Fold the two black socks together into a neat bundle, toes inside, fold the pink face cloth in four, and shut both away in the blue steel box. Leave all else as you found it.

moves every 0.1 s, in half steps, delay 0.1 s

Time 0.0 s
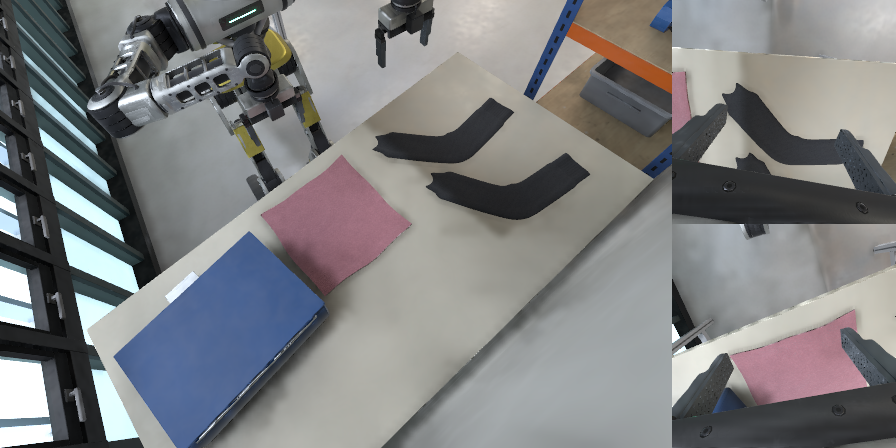C565 R449680396500600500587500550110e379636380 L525669439500600500587500550110e537625509

hold
B505500506
B517500521
L502502499 B531501538
B541502551
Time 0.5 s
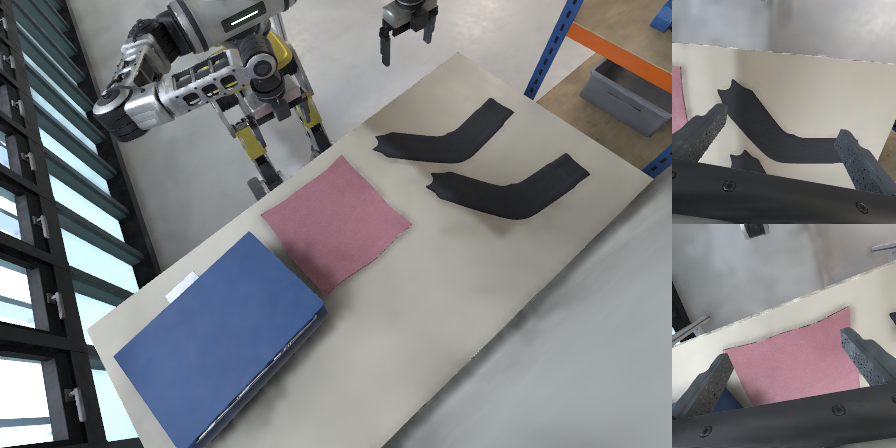C565 R455679394500600500585500553110e384636376 L529669440500600500585500553110e538625510

R504502499 B544502554
R502500501 L501500502 B539502548
B527501535
B513500516
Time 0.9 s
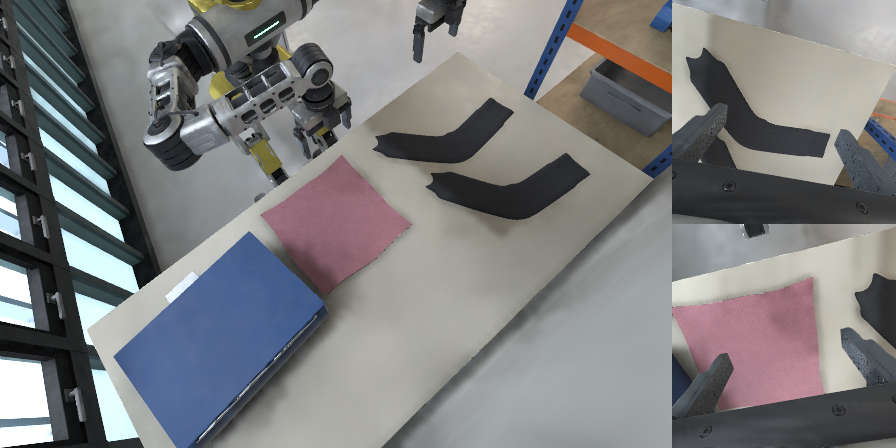C565 R480680386500600500576500565110e412636359 L546670443500600500575500566110e544625514

R494498502 L496496499 B509500501
B519500494
L503502497 B535500493
B548500492
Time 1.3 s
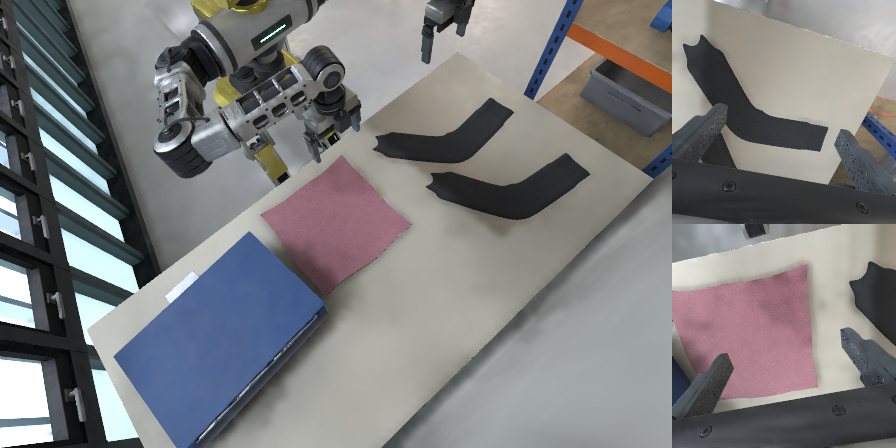C565 R484679382500600500575500566110e419636353 L550669438500600500575500566110e548625511

B555500491
B555500491
B549499492
B538499494
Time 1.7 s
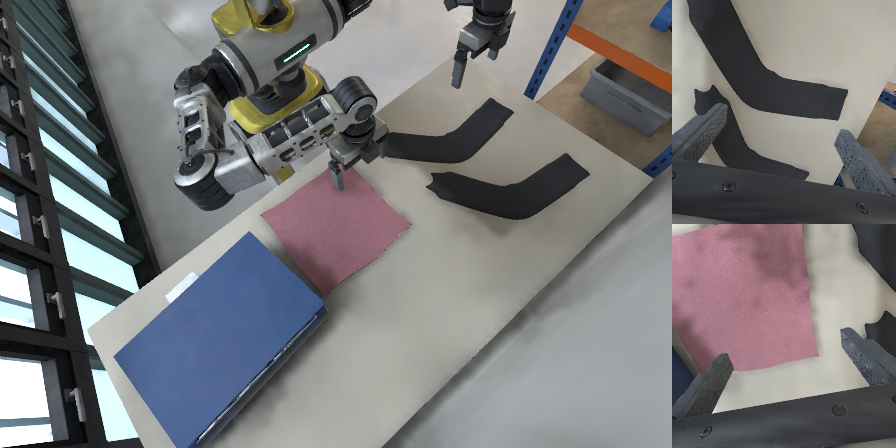C565 R498680362500600500577500564110e431636336 L565669417500600500577500564110e563625491

B523500496
R499498502
hold
hold
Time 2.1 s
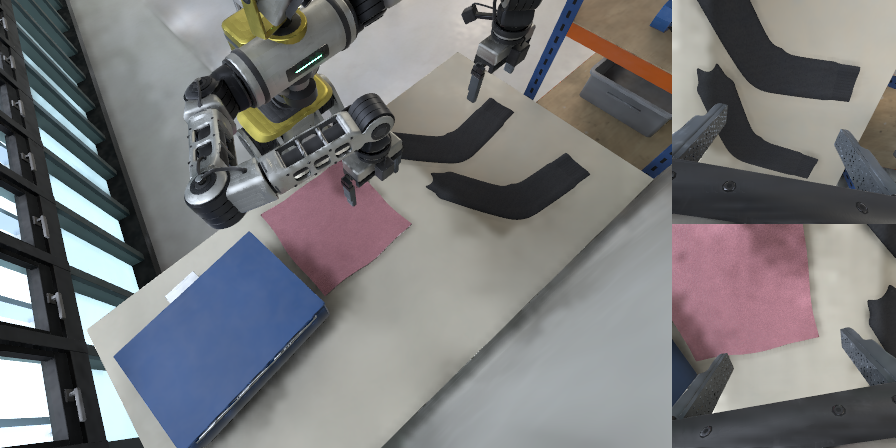C565 R502680355500600500578500563110e436636328 L570669409500600500577500563110e571625480

hold
hold
hold
R509506504500506500495 L511508495502484501495
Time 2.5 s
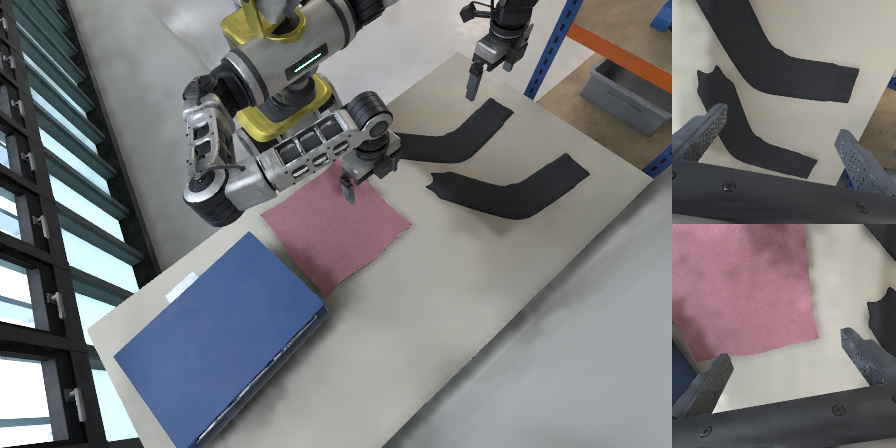C565 R502680355500600500578500563110e436636328 L570669410500600500577500563110e571625481

R519512509500512500487 L524516489503466503487
R529518512500518500500 L535524486504450505500
R533520513500522500492 L539528483504440505492
R536520515500524500500 L542528481504436507500
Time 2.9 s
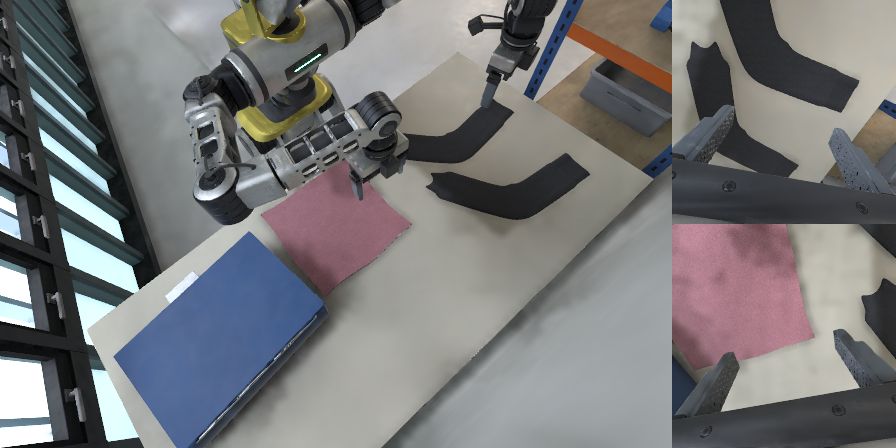C565 R507682357500600500584500555089e440636329 L576673407497600502556500583090e572626478

R536520515500524500492 L542528481502436508492e503500476
R536522515500524500500 L542530481502436508500
R536522515499524498492 L542528479502436508492
R536522515499524498500 L544530479500436508500
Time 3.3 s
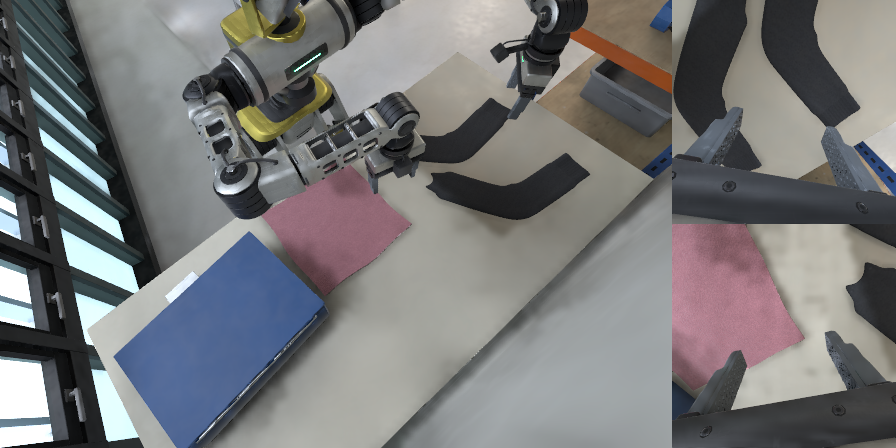C565 R514687361499600500592500538073e448637332 L585679403489599501510500599074e573627473

R536520515500522500492 L544530481498436507492
R536520517500522500500 L542528481498436507500
R536522515500524500492 L542528481498434507492e502508485
R534522515499524498500 L542528481495434506500
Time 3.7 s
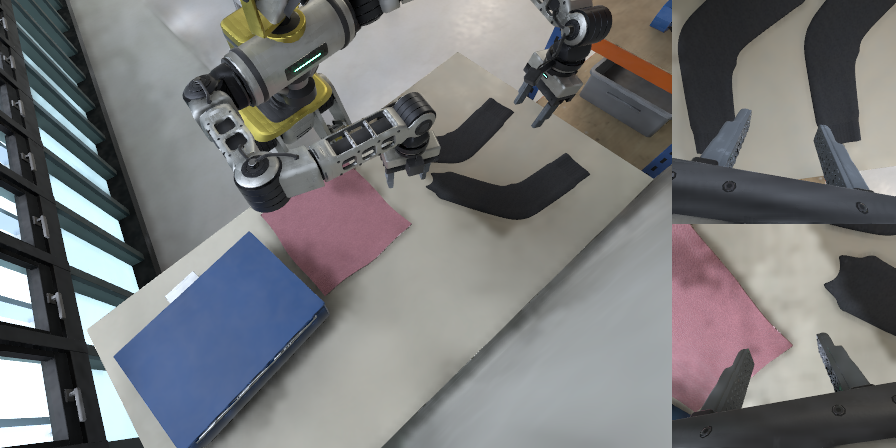C565 R522692364500600500598500521057e455639336 L595686399484599494461499592058e574630468

R536520515499524498492 L542528481493436504492
R536520515500524500500 L542530481493436506500
R536522515500522500492 L544530481493436506492
R536522515499522498500 L542528479493436504500
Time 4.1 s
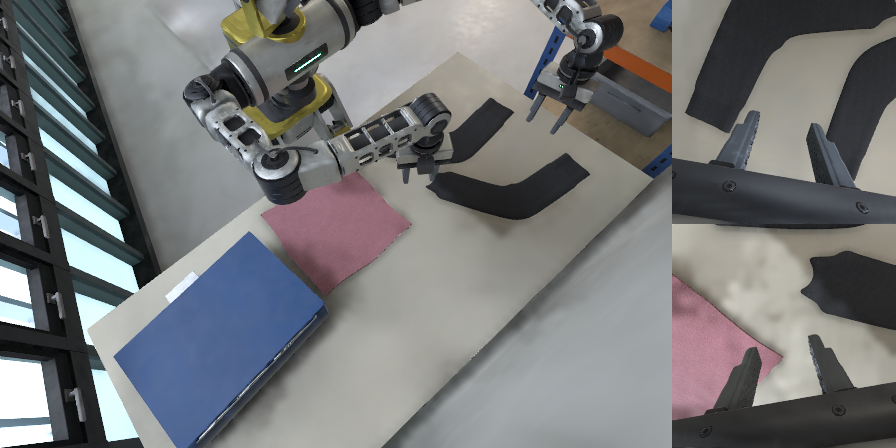C565 R530696367500600500600500503041e462641340 L604692395485597483422500563042e575633466

R536520515499524498492 L542528481492436502492
R536520517500524500500 L542528481492436502500
R536522515500524500500 L542530481492436500500
R536522515500522500500 L544528481492436500500
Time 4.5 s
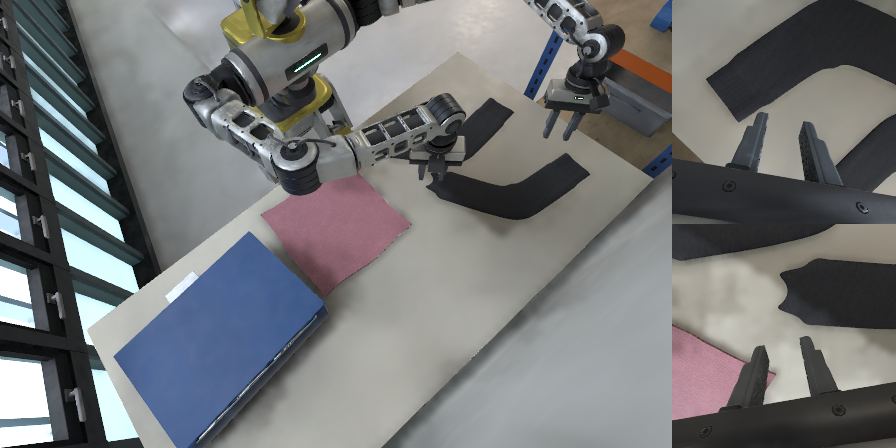C565 R538701371500600500599500485033e469644346 L614699390494596472402500518033e575636465

R536520515499522498500 L542528481492436500500e504518491
R536520515499524498500 L544528481491436498500e504522491
R534520515500524500500 L542528481493436496500
R529518512500518500500 L535522484493446496500
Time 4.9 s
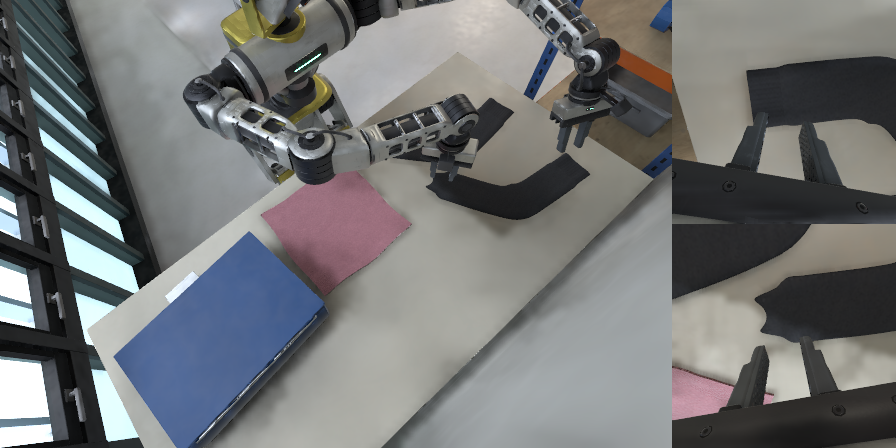C565 R546706374500600500594500467033e476647353 L623705386510594467405500470033e576640462

R521512508499514498500 L524516489495462497500
R512506505 L513510496498480499500
hold
hold
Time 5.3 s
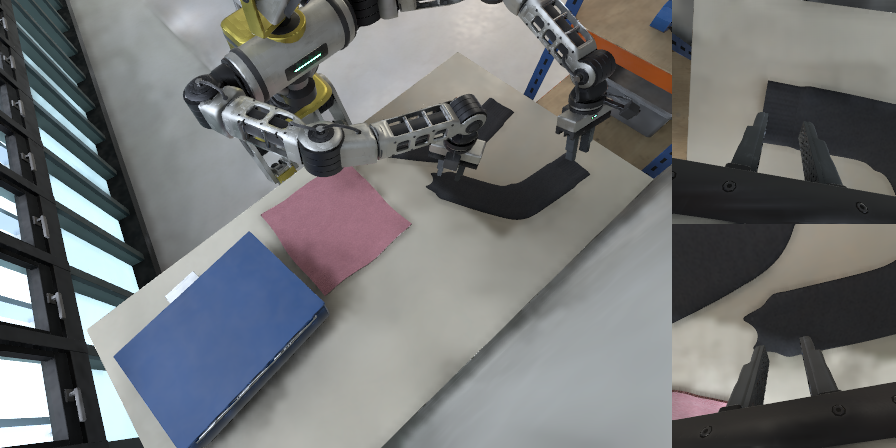C565 R550708375500600500591500459033e480649358 L628708384519593468415500448033e576641459

L500498500500500500500
R498506501 L499504498
R495532506 L501530496
R492560509 L504556493
R495562506 L506560492500498500500
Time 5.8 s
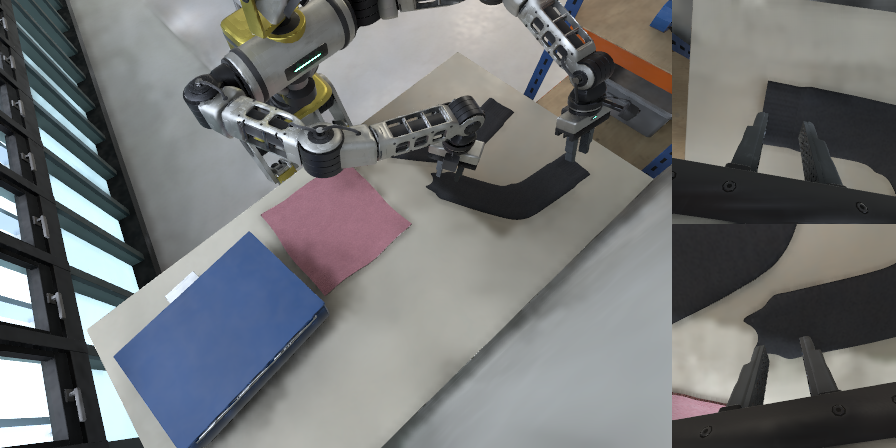C565 R549711376500600500591500459033e479650358 L628711384519593468415500448033e576642458

R499548502 L504546491
R500528500 L501526496
R500514500 L499512498
R500508500500500500497 L500508500500500500497
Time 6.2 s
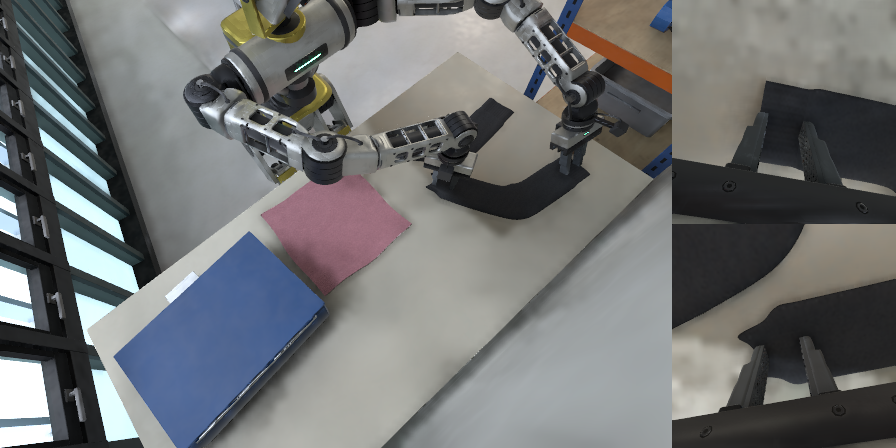C565 R548721377500600500591500459033e480656358 L629720382520593468415500447033e576648455

hold
hold
L500508500502500501508
hold
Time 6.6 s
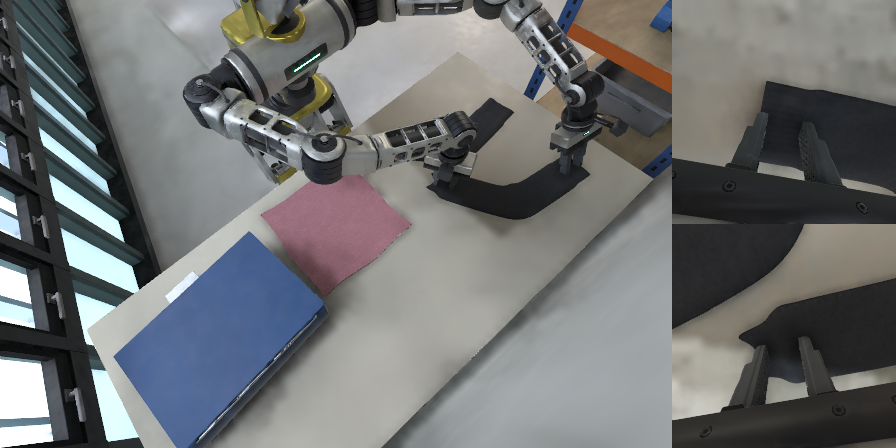C565 R548721377501600500591499459030e480656358 L629720382520592468415500447033e576648454

L498508501500502500490
L499508502
L501508502501500502500
L501508502502500501509
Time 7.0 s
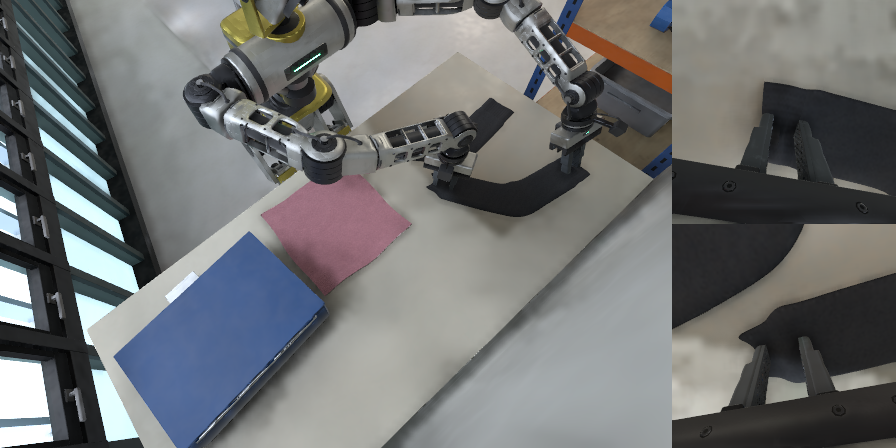C565 R548721377501600500591499459030e480656358 L629720382520592467415500448023e576648455

hold
hold
R504508499501498502490 L496508499501500502490
R508508498501498502490 L493508496501500502490
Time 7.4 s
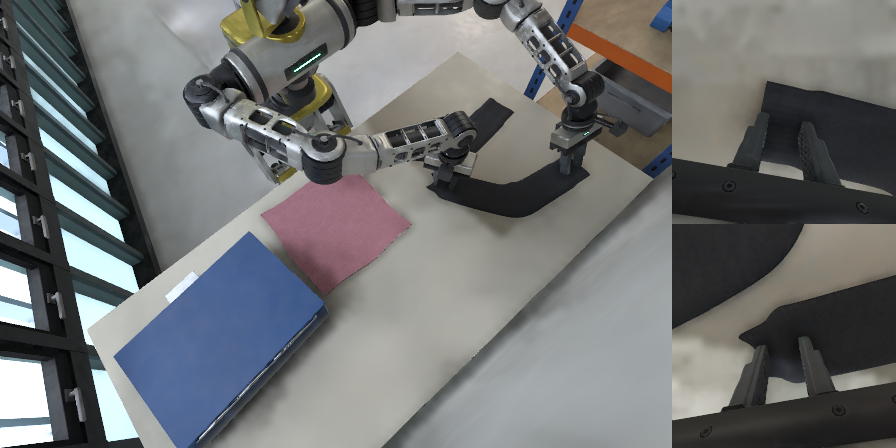C565 R548721377501600500591499459030e480656358 L629720382520592468415500447032e576648454

R507508496500500500490 L491508496501500502490
R509508495500500500490 L490508495502500499490
R509508495501500502493 L491510496502500499492
R509508495501500502495 L490510495501500502494
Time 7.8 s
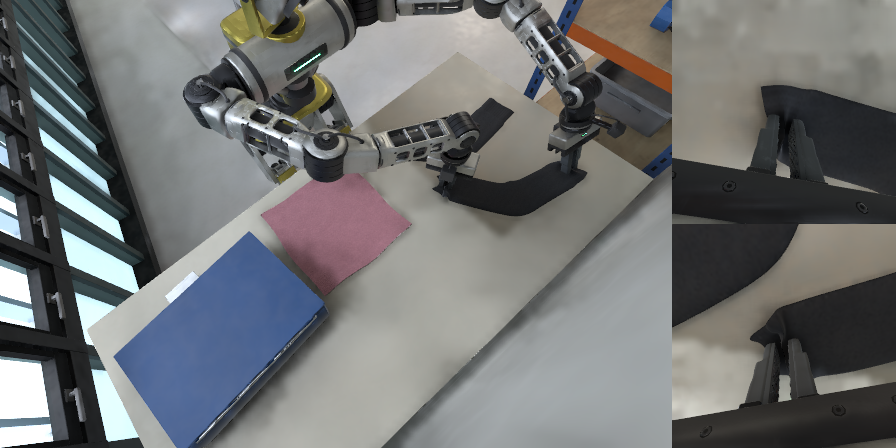C565 R550721376501600500592499460010e481656360 L627720381520592468415500447012e576647454

hold
hold
hold
R496478501 L492482507
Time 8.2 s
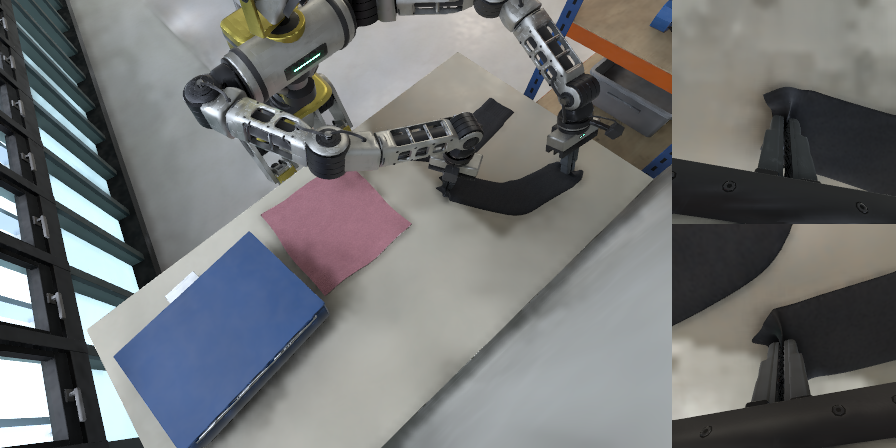C565 R551721376500600500592500460003e481656361 L626720381520592468415500447004e576647454

R489448505 L486454515502498501500
R479428512500496500500 L478432525500496500500e504468549
R470426519500494500500 L471428536500494500500e503474566
R462430526500492500500 L460430549500492500500
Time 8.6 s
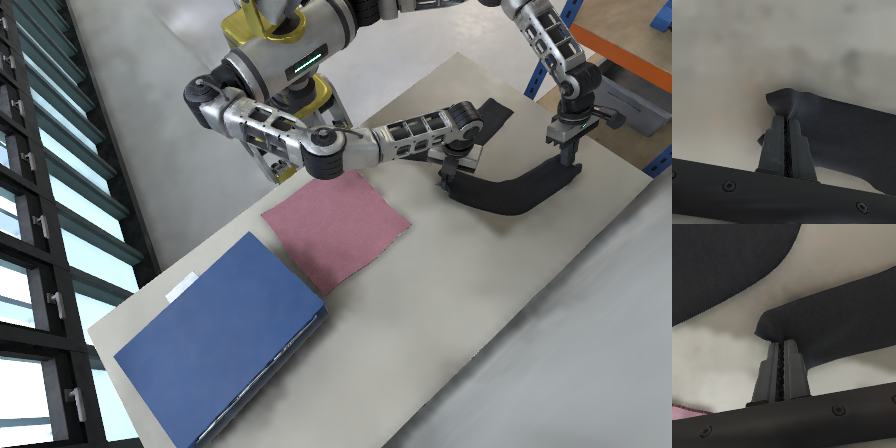C565 R549712377500600500592500461003e480651358 L623712384520593469416500446004e576642461

R453436532500490500500 L448436559500492500500e494480587
R444454535500490500500 L440454567501490502500e491496590
R439476534501490502500 L439476570501490502500
R435490535501490502500 L434490573501490502500
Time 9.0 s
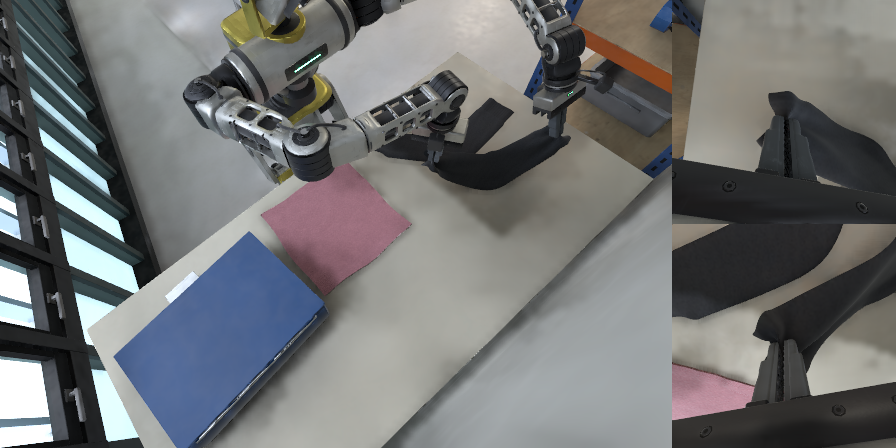C565 R539699384501600499595499468003e474642351 L613699396523593470420500440004e575638480

R436496537501490502500e474486476 L431496576501490502500
R443500541501490502500e486486489 L439500576500490500500
R456510548501492502500 L452510570502490499500
R472536554500494500500 L468534563502492501500
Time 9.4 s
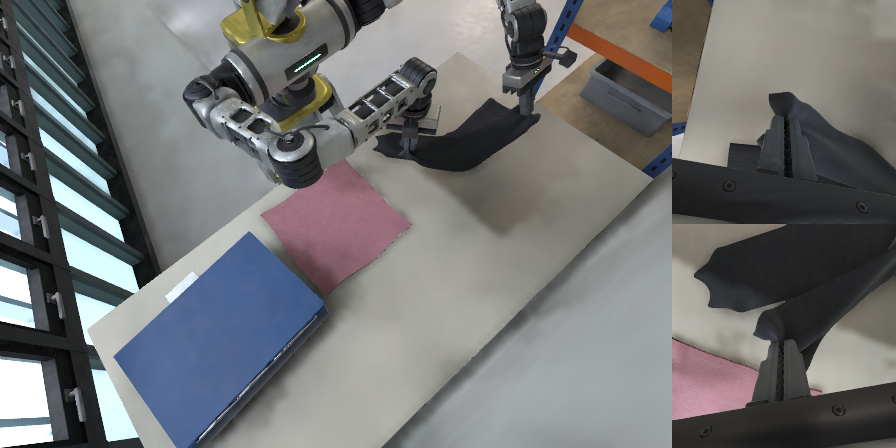C565 R525697392500600499597500475003e469639347 L598697412525592471424500435004e570644499

R483560555500494500500 L481556558501494502500
R487564554502496501500 L487564556501496502500
R486558552 L486558552
R488552543 L486554544
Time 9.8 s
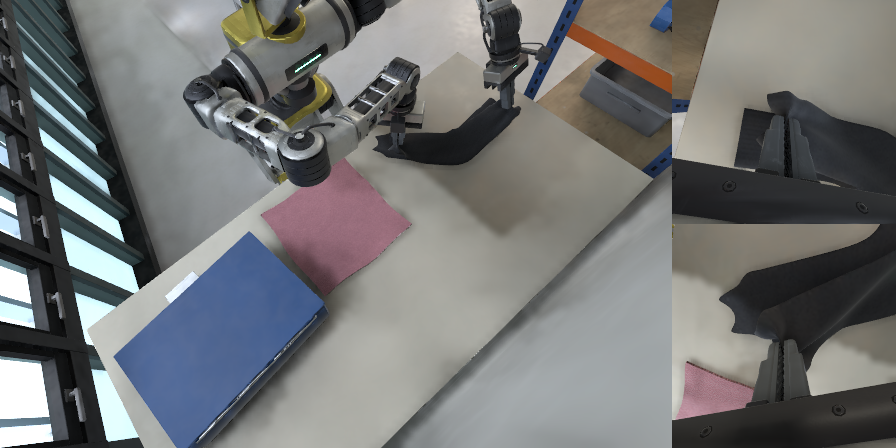C565 R520708404500600500598500479003e473643350 L593707425526593472428500431004e564653511

R491550534 L489550534
R494544521 L494544521
R495536512500500500507 L497536511500500500507
R495520506 L502520508
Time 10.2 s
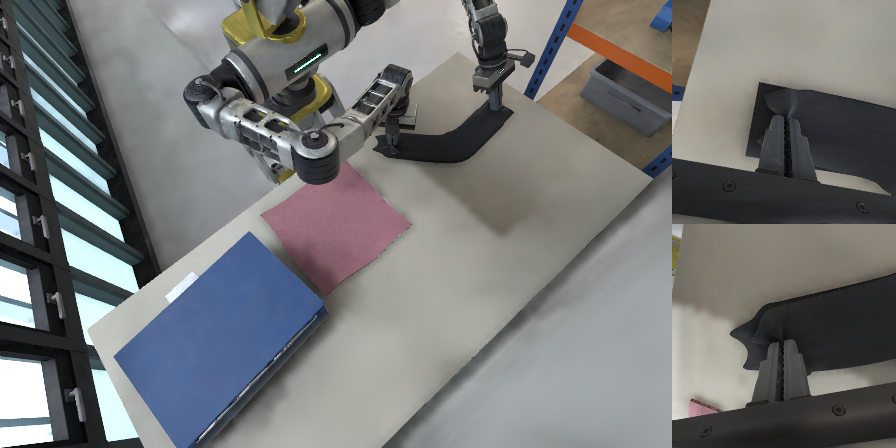C565 R518719411500600500598500479003e477649354 L591718433526593473428500431004e559658517

R492506502500500500511 L506506507500500500516
R490504501 L509504508e500496500
R490504501500500500511 L509504508502500501511e501494502
R490504501 L509504508
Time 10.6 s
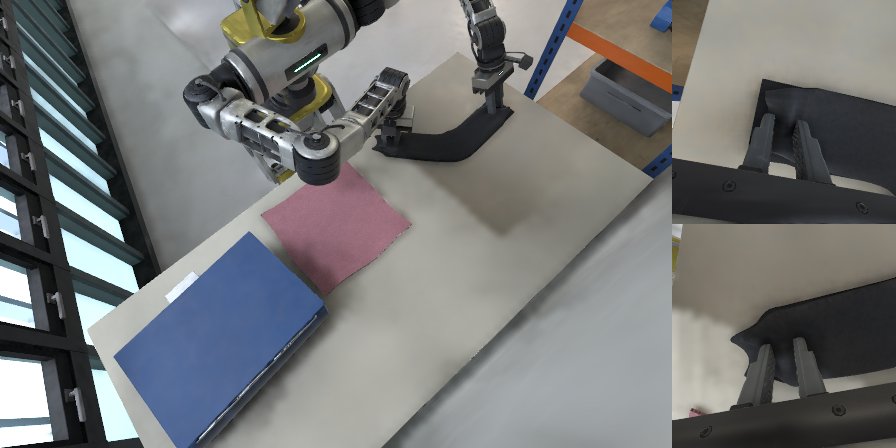C565 R516721412500600500598500479021e477650354 L592720434526592472428500431021e558658518

R492502500 L506504507
R494504500 L506502505500498500500
R496504499 L503502503
hold
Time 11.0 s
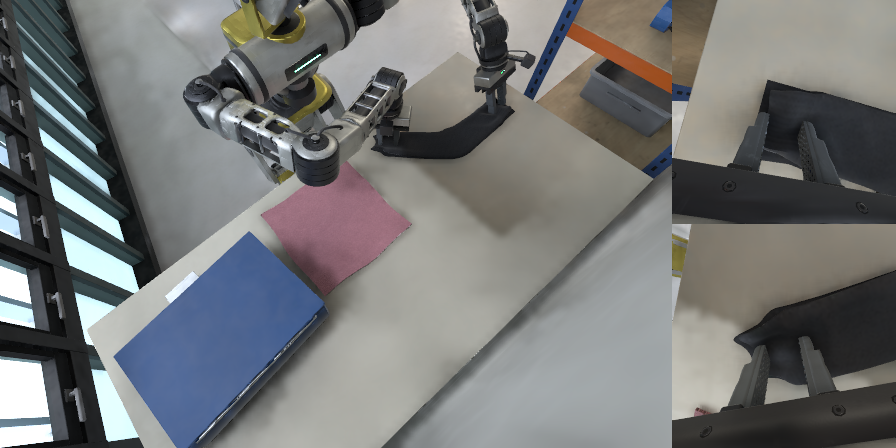C565 R515721413501600500598499479031e477650353 L593720435526593473428500431032e558658518

hold
R498472499500500500505 L502472501500500500504
R493442498500504500500 L496442501502504501507
R485444484500526500500 L461434486509518508500
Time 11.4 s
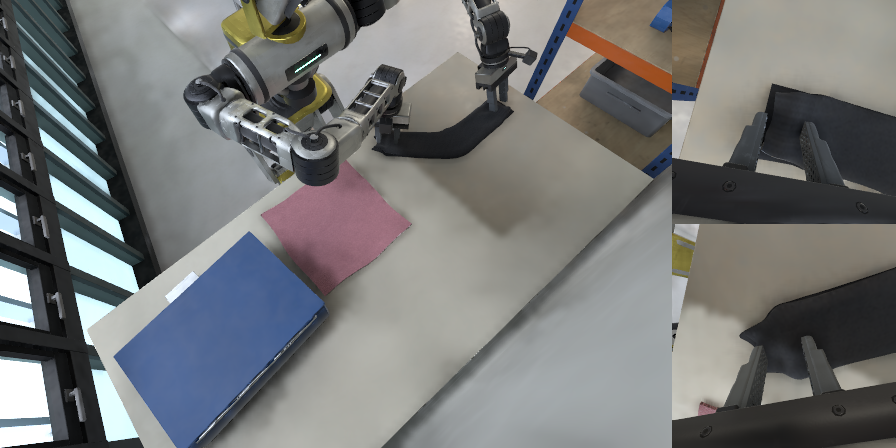C565 R514717413501600500598499479036e476649353 L593716436526593473428500431039e557658519

R476464469502552501500 L421448471517532514500
R470476461504564499500 L401464462521538515500
R467480459505564496500 L395476462523538514504
R469484459503564497500 L393486460524538512500
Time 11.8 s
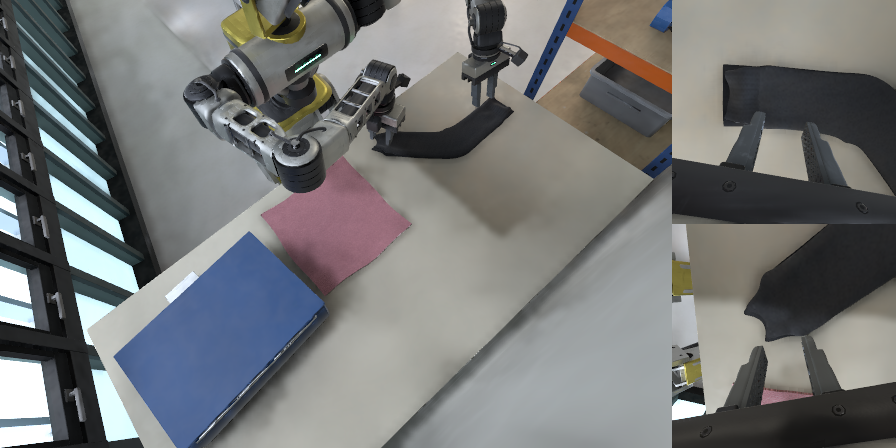C565 R509709406502600502583499444036e470643347 L576705429512597480414500449043e562654514

R469486459504566499500 L391492461524540512503e547450409
R467490459503564497500 L393498460524540510500e543442396
R467490458501564498500 L393500462525538507500
R467492458501564498500 L393504462526538505500
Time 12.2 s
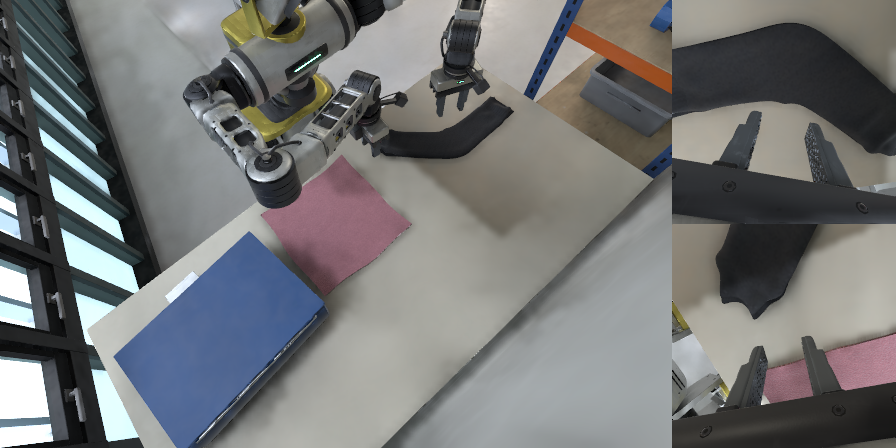C565 R502706397506600503546500411036e459640338 L553704421501600497403501477046e572644495

R467494458501564496500 L393506460526538505500
R467496458501566496500e447484476 L393510460526538503500
R466496456501566498500 L395512462523538502503
R466496456499564496500 L412512469519532501500
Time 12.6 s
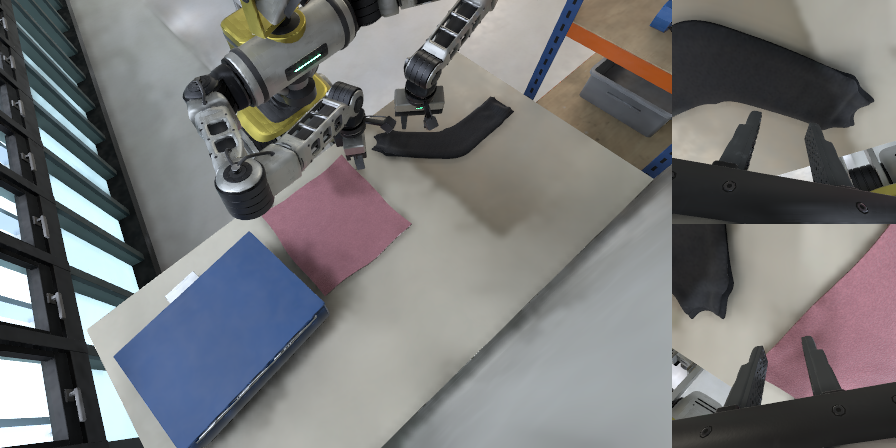C565 R494704387509600500498500400036e448638332 L529706413502598517400501506046e575635461

R467498458499564496503 L434510475515524500500
R467498459499564496500 L467506487
R467500458497564497500 L490504495e489494484
R467500458498564499500 L499502498500500500500e497494497
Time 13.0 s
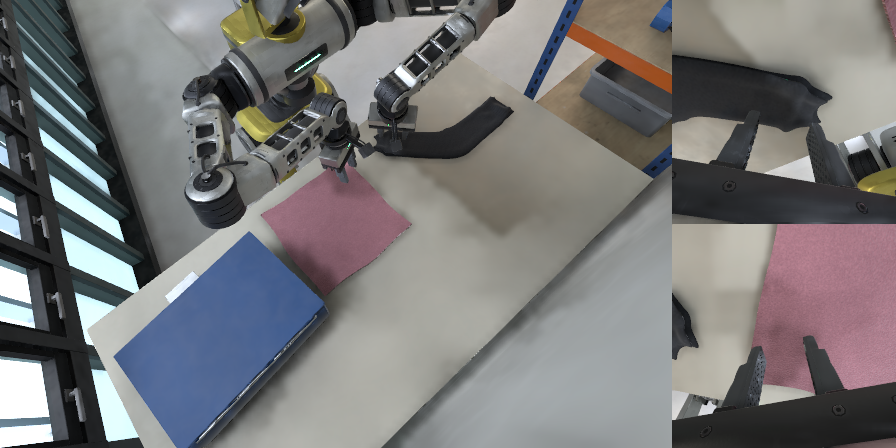C565 R487704378511599494451500413039e436636328 L518707408505597526402500520049e569634438

R467500458498566499500
R466502456497566497500 L500500500
R467502458497564497500e458494498
R467502458496564499500
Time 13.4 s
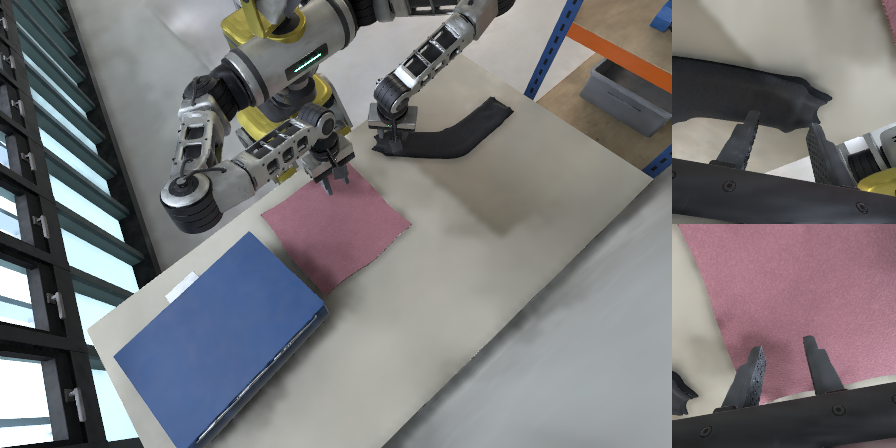C565 R480704368509599487415501447039e426636326 L518707408505596526402500520049e568633438

R467502458496564499500
R467504458496564499500
R467504458496564501500
R469504457496564501500
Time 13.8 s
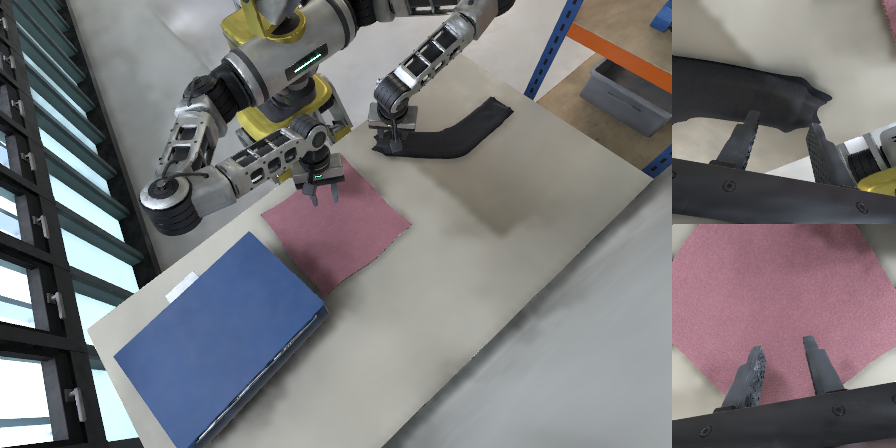C565 R472705359502598482400500493039e417636325 L518707408505596526402500520049e568633438

R467504458496564501500e465498502
R465506458496564501500
R467506458496564501500
R469506457497564503500
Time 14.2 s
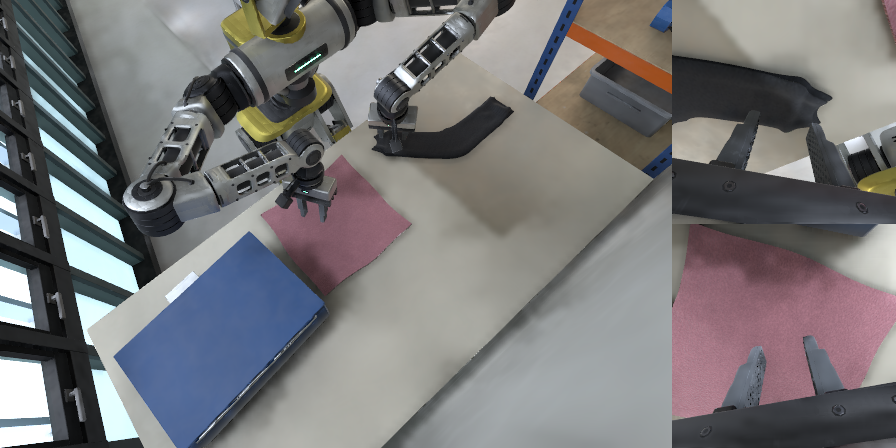C565 R465706350492598481409500541039e409637326 L518707408505596526402500520049e568633438

R469506459497562503500
R473506466497552503500
R478504475497538503500
R490502486498520501500
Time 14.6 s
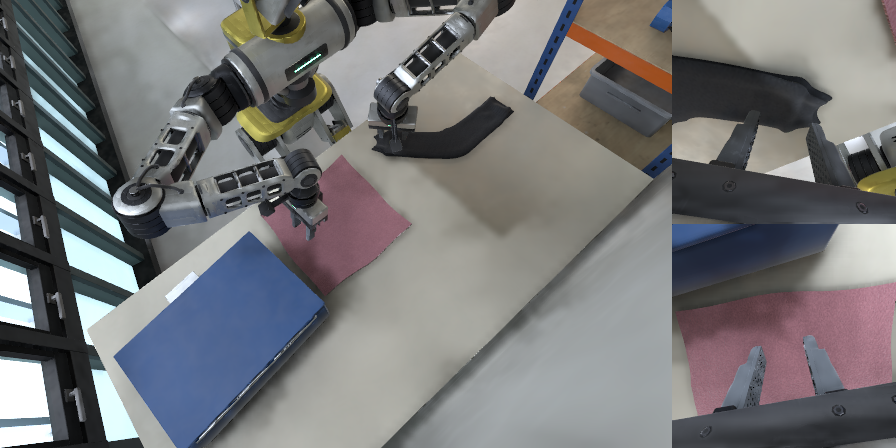C565 R459707342482597484434500575039e403639326 L518707408505596526402500520049e568633438

hold
R500500500500502500500
hold
hold
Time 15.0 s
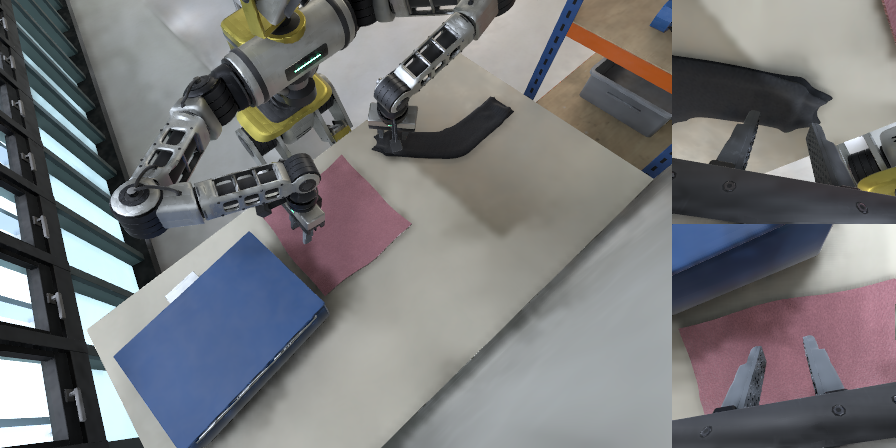C565 R458707340481597485439500579039e401640326 L518707408505596526402500520049e568633438

L497532511
L495562520500498500500
L497562520500496500500
L501546510
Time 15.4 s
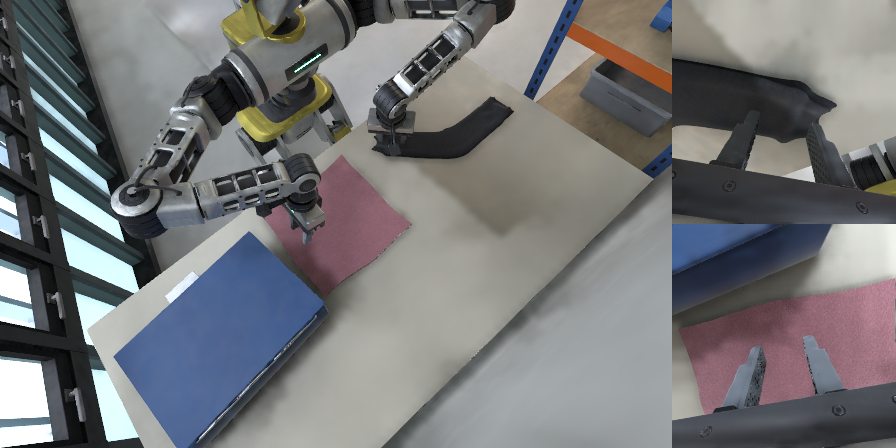C565 R458707340481597485439500579039e401640326 L517716411505596526402500519049e569637437

L501528504
L502514501498500501484
L506508500
L512506499500500500490
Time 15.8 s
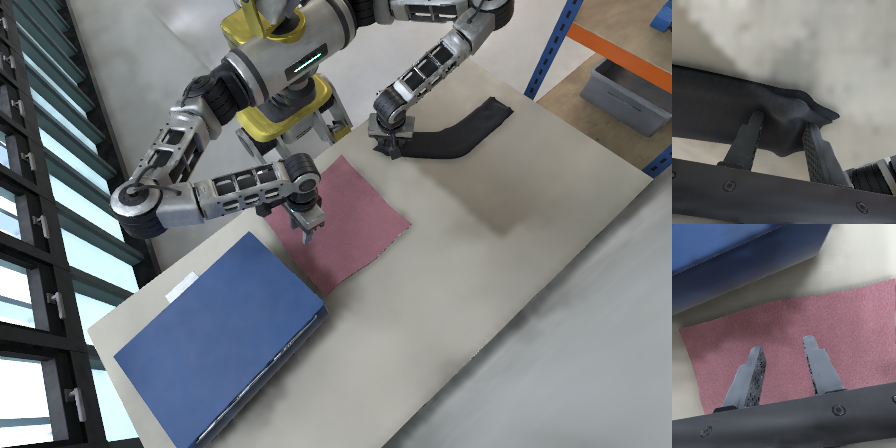C565 R458707341481597485439500579039e401640326 L518720412505597525402500519034e569641437

L516506497502500499490
L518508499502500499490
L518508499500500500490
L518508499500500500490
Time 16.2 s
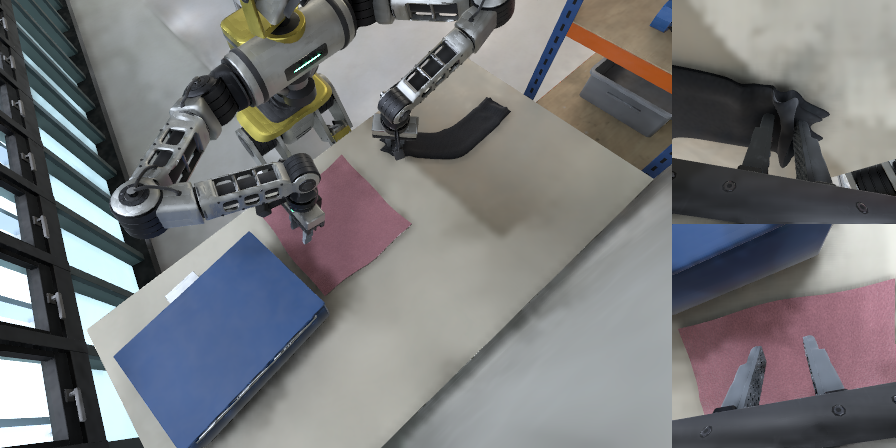C565 R458707341481597485439500579039e401640326 L520720411505597525402501519015e570641438

L512506499500500500493
L506506500500500500494
hold
hold
hold
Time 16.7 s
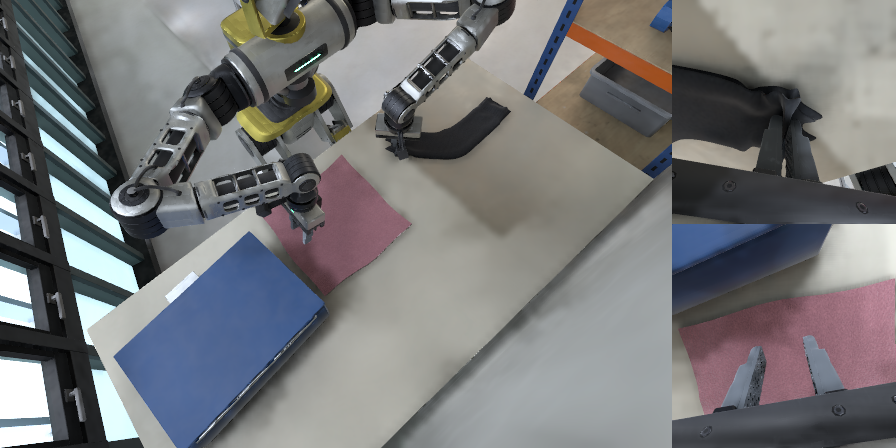C565 R458707341481597485439500579039e401640326 L522720411505597525402500519006e571640440

L502508501502498499490
L506494500502496501500
L512468499501490504500
L524446495500486506500e507472540
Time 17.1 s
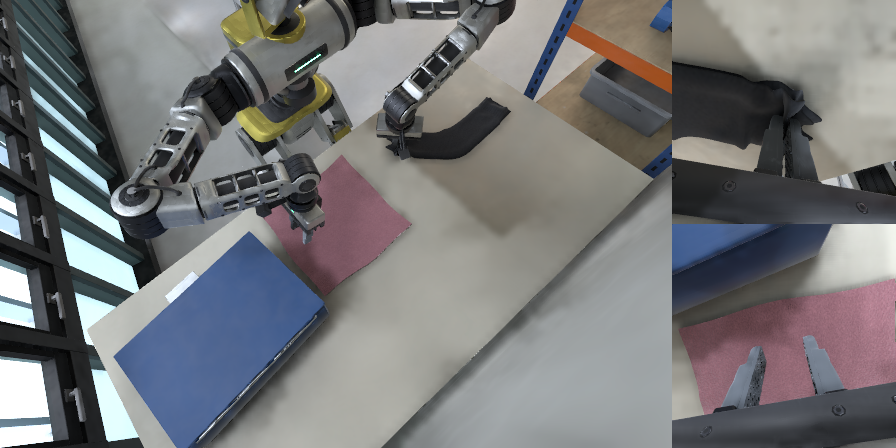C565 R458707340481597485439500579039e401640326 L523719411504597526401499517005e571640441

R500500500 L537436491501484510500
L555440488501482512500
L569452486501482512500
L576466490501482512500
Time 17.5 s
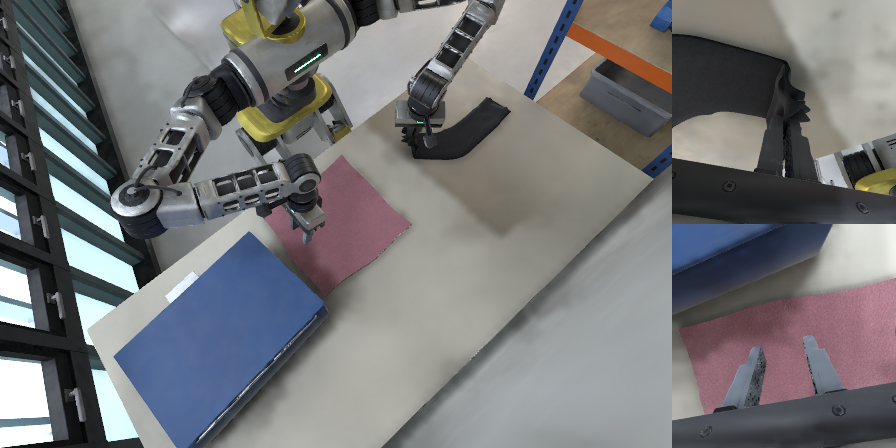C565 R458707340481597485439500579039e401640326 L533706409493596526400492504005e574636452

L584480494501482512500
L584494503500482513500
L583510513500484513500
L576526519498484513500
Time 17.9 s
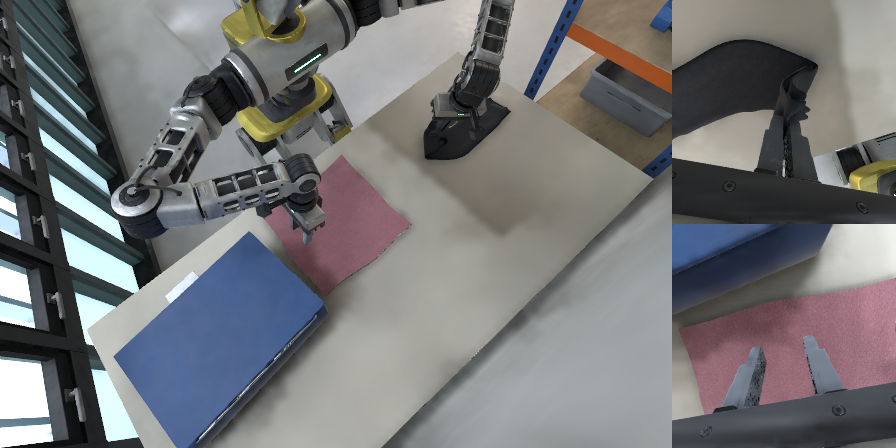C565 R458707340481597485439500579039e401640326 L551702409480595524402481491005e576638464

L568540520498480515500
L553550516498480515500e503526524
L534556511496482516500e502522514
L520542505497486511511e501516510
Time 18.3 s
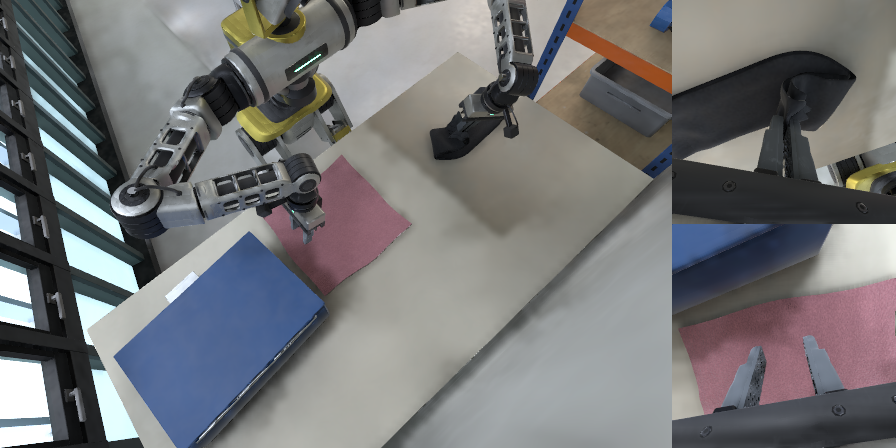C565 R458707340481597485439500579039e401640326 L564712412465592519407470478005e577644472

L513516502e500510508
L509500502498500501517e500502506
L507496502
L507496502500500500500
